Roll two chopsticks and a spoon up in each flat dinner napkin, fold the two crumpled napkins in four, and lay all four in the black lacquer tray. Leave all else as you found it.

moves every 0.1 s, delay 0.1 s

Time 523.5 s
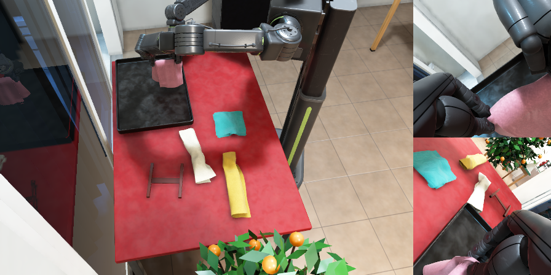C554 R462748540487599495515497401000t513528605i521540605m507542607r491536547l482535543e515701615 L435748535505600502526500403000t512465605i521457606m505459605r491464547l482465542e482666468

R493514505501500501500 L494515503502500501500
R497515496 L498516492503500502500
R501515487502500501500 L502515483504500502500
R503514481503500501500 L504513479505500502500
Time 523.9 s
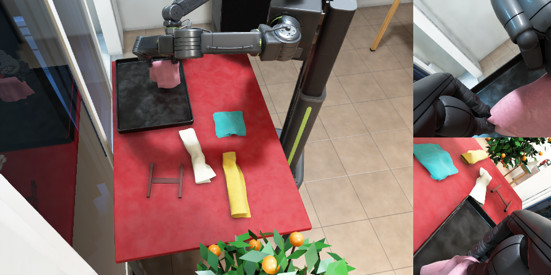C554 R459753541487599496515498401000t513528605i521540605m507542607r491536547l482535543e515703613 L432753536505600504525502403000t512465605i521457606m505459605r491464547l482465542e481673467

R505512478503500501500 L505512478505500502500
R505511478503500501500 L505511477505500502500
R505511478503500501500 L505511477505500501500
R505511478503500501500 L505511477506500501500
